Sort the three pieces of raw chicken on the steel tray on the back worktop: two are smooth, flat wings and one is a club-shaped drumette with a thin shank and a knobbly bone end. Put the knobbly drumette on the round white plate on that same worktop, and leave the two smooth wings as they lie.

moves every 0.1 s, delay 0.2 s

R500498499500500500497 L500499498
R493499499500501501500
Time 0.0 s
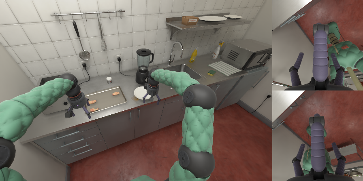C543 R528661394500600500593500536102e552571314 L420643352500600500593500536102e421565266

R484500499500502503493
R467502500500505506500 L499498499
R451503501500507510497 L499498499
R437504502500510513500
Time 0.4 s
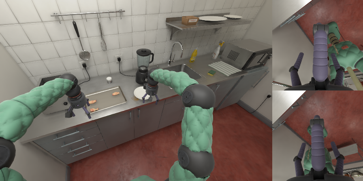C543 R525661394498600500594502535095e551571315 L420643352500600500593500536102e421565266

R430505502500512516497
R426507502500513518500
R426507503501514520497
R426507503501514521500
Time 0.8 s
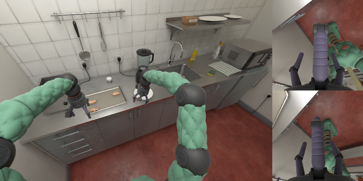C543 R504664395484599500596516524089e547573318 L420643352500600500593500536102e421565266

R427507503501515521497
R428508503500515521500
R428509503500515521497
R428510503500515521500
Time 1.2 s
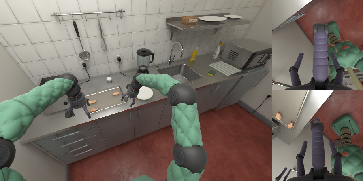C543 R480666396462592505592537508082e541576321 L420643352500600500593500536102e421565266

R428511504501515521497
R429513503501515521500
R429515504501515521497
R431518503501514519500
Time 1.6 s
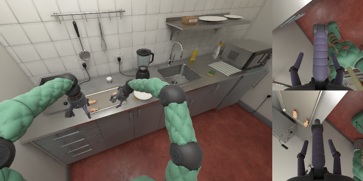C543 R455670398443581513581558493076e534580324 L420643352500600500593500536102e421565266

R433520504501513518497
R440523503501511515500
R450524503501508512497
R463522502501505507500
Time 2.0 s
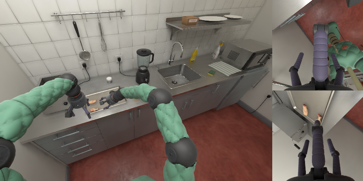C543 R432677399430568523565573482070e524587328 L420643352500600500593500536102e421565266

R476518501
R486512500500501502500
hold
hold
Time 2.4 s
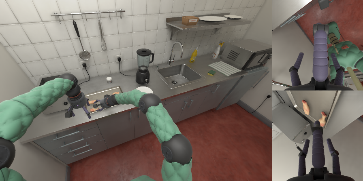C543 R420685400427562527558578478066e515597330 L420643352500600500593500536102e421565266

hold
R501498499
hold
hold
hold
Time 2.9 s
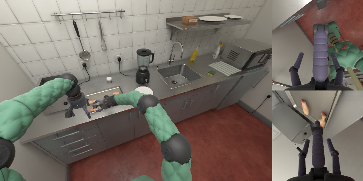C543 R419686400426562527558579478066e514599330 L420643352500600500593500536102e421565266

R501498498
R502497498
hold
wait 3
R493502501
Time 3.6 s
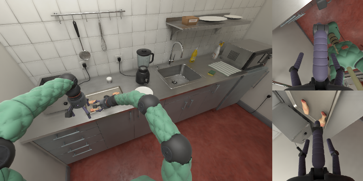C543 R419686400426562527558579478066e514599330 L420643352500600500593500536102e421565266

R486507504
R477514508501500500500
R472519510
R473521509
R476521507
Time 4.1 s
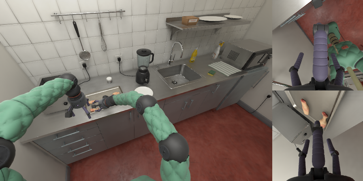C543 R415688402426562527558579478066e511602332 L420643352500600500593500536102e421565266

R482518506
R487514505
R491508507
R493503509
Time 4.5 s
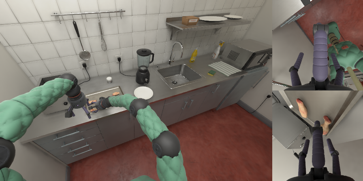C543 R407696405426562528558579479066e504611334 L420643352500600500593500536102e421565266

R494500512
R494500512
R495502512
R495504511
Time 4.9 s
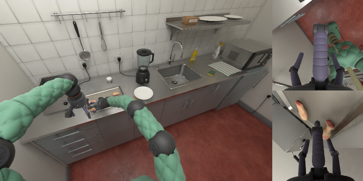C543 R403698408426562528558579479066e501615336 L420643352500600500593500536102e421565266

R495505511
R495505510
R495503508
R496501506
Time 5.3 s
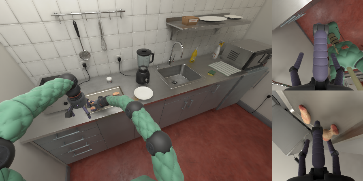C543 R401700412426562528558579479066e498620338 L420643352500600500593500536102e421565266

R498499503
hold
hold
R501498499
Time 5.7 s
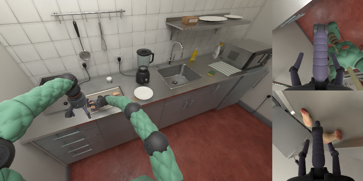C543 R400701415426562528558579479066e496623339 L420643352500600500593500536102e421565266

hold
hold
hold
R500497493500499500496
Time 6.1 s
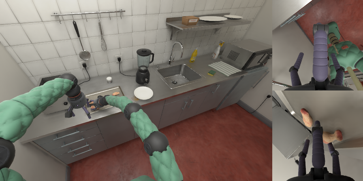C543 R400701415426561528558579479066e496623339 L420643352500600500593500536102e421565266

R500497488500498501500
R501498488
R504501492500498502484
R504502497500498501500
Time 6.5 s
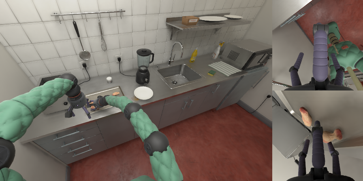C543 R399701414426561527558579479064e496623338 L420643352500600500593500536102e421565265

R503502499500499501484
R501501499
R501501498
hold
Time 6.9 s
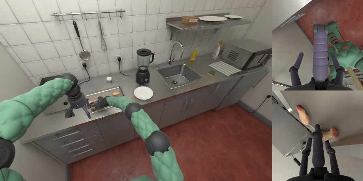C543 R400702412425560526557580480040e497623338 L420643352500600500593500536102e421565266

hold
hold
R501499498500499500494
R501499498
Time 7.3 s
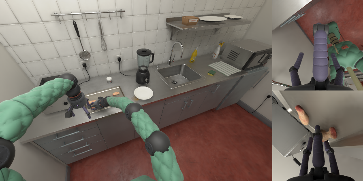C543 R400702412424560526557580480039e497623339 L420643352500600500593500536102e421565266

hold
R501499499
hold
hold
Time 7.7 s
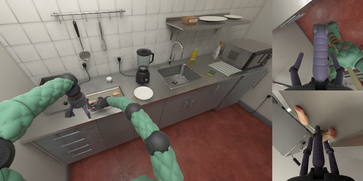C543 R400702412424560525557580481037e497623339 L420643352500600500593500536102e421565266

R501494499
R502487499
R506477499
R510470500501501500500
R518469501
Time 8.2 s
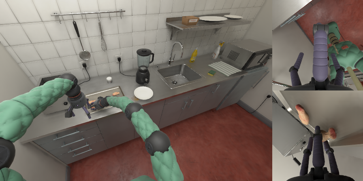C543 R400701412424560525557580481036e498623338 L420643352500600500593500536102e422565265

R523472501
R523479501
R519486501
R512492500
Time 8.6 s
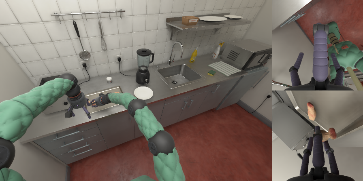C543 R406691413425560527557580481036e502614338 L420643352500600500593500536102e421565266

hold
hold
hold
R509496503500501500500
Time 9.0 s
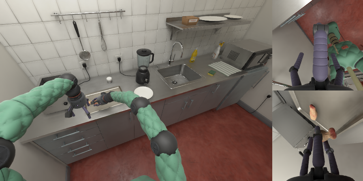C543 R409689413425560526557580481036e505611337 L420643352500600500593500536102e421565266

R519495507500503500500
R534492514500507500500
R545491519500511500500
R555490524500514500500
R560490526500516500500
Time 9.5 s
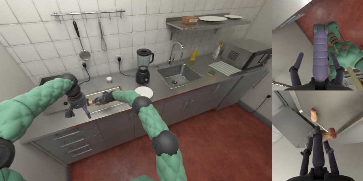C543 R414688415425560529556580479036e509609338 L420643352500600500593500536102e421565266

R563491527500517500500
R563492527500518500500
R564493527500519500500
R564494527500520499500
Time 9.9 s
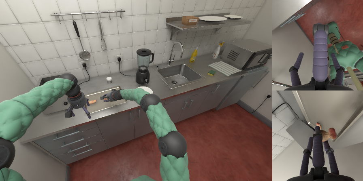C543 R433685424431560541552580469036e519604337 L420643352500600500593500536102e421565266

R564494528500520499500
R563495528500520499500
R564496528500520500500
R563497527500520500500
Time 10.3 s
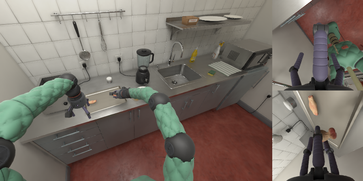C543 R454684434442560555544580459036e528601335 L420643352500600500593500536102e421565266

R564498527500520500500
R563499528500520500500
R563501528500519500500
R562504528500518499500
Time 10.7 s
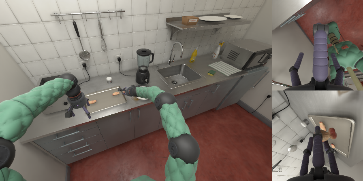C543 R476683444456560567533580449036e534600335 L420643352500600500593500536102e421565266

R561506528500516499500
R558508527501514499500
R552513525501510500500
R544518522501507500500
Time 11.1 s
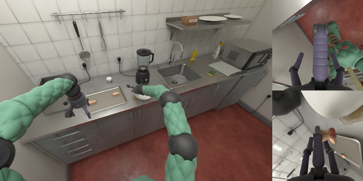C543 R494684453470561574523580444036e540601338 L420643352500600500593500536102e421565266

R533523518
R522527513
R512527507
R505524503
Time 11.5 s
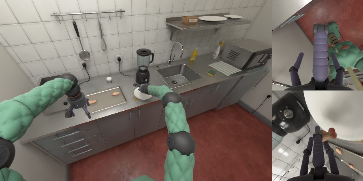C543 R512690462479560577516580442036e544608343 L420643352500600500593500536102e421565265

R502519500
R501513499500500500518
R500507498
R500500497
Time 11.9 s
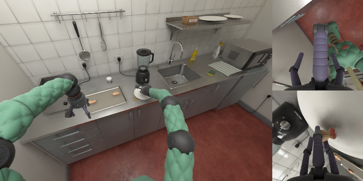C543 R515698465479560577516580442036e544617344 L420643352500600500593500536102e421565265

R500492496
R500483494500500500540
R501473490500500500540
R503464485500500500538
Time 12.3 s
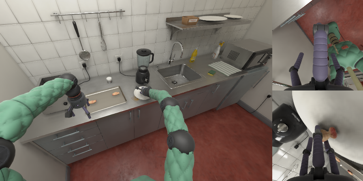C543 R516701465479561577516580442040e544618344 L420643352500600500593500536102e421565265

R505455477
R507451470
R508453465
R508459465
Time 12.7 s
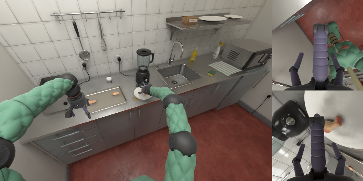C543 R517691461479560577516580442102e546608341 L420643352500600500593500536102e421565265

R507469470
R505479477
R503489486
R501495492
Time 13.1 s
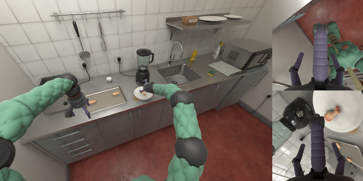C543 R519676451479560577516580442102e550594331 L420643352500600500593500536102e421565266

hold
hold
hold
hold
